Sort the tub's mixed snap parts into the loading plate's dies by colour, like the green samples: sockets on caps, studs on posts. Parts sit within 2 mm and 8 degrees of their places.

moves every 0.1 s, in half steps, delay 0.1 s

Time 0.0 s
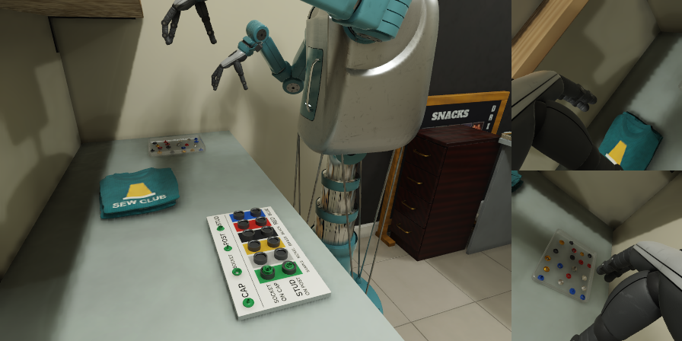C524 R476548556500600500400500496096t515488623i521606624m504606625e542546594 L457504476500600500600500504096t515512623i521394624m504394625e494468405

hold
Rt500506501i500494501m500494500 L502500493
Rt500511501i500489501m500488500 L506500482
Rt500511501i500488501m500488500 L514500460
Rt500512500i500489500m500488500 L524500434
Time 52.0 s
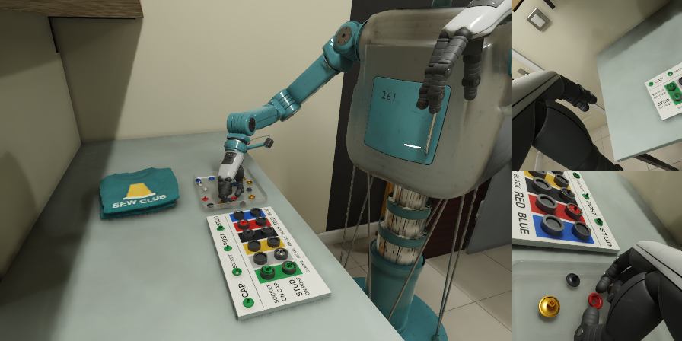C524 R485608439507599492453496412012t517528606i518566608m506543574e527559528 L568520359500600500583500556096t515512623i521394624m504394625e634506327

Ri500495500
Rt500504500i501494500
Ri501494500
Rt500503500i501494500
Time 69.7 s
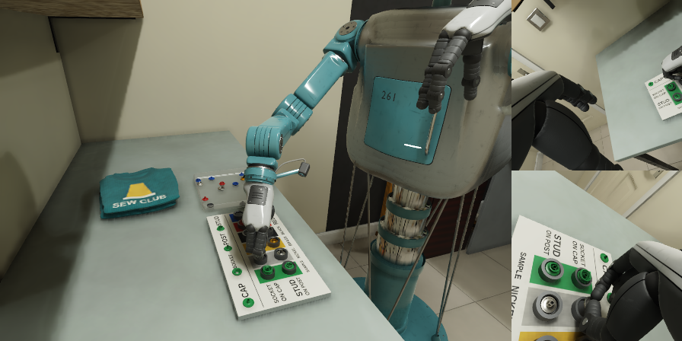C524 R503600373499600497478497403000t518536607i520552608m507544568e526554468 L568520359500600500583500556096t515512623i521394624m504394625e634506327

hold
R500506503
R500512503
R498514501
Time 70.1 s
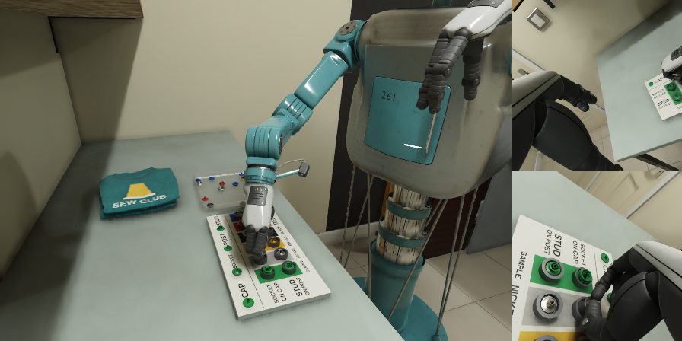C524 R503601374499600497478497402000t518536607i520552608m507544568e527554468 L568520359500600500583500556096t515512623i521394624m504394625e634506327

R500510500
Rt500503498i500498499
hold
hold
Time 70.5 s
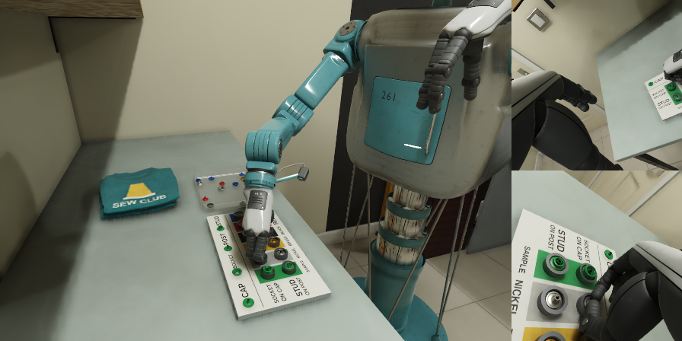C524 R503603374499600497478497402000t518536607i519552608m507544568e527554468 L568520359500600500583500556096t515512623i521394624m504394625e634506327

Rt500501499i500499499
Rt500500501i501500500
Rt500499501i500501500
Rt500498500i500502500
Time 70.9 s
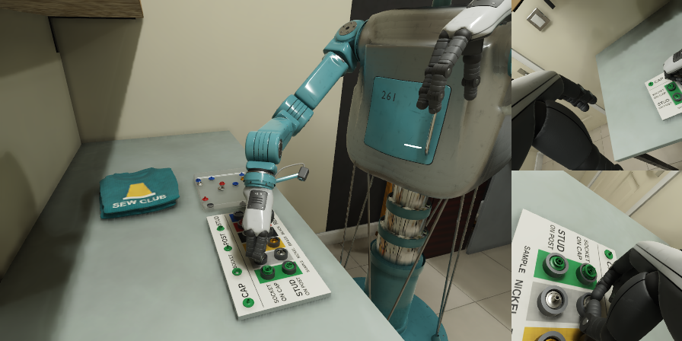C524 R503602374499600497478497402000t518536607i520552608m507544568e527554468 L568520359500600500583500556096t515512623i521394624m504394625e634506327

Rt500496500i499505500m500500501
Rt500495500i499508500m500500503
Rt500498500m500500505
hold
